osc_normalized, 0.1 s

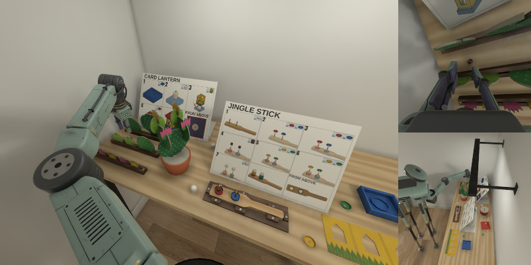R 857 361 86, 21 15 -97, -59 -77 -24, 32. Base. Camera 242 1 546, 78 0 -62, 0 -100 0

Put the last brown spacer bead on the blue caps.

[-0.002, 0.000, -0.048, -0.034, 0.072, -0.012, 0.47, 0.000, 0.000, 0.000]
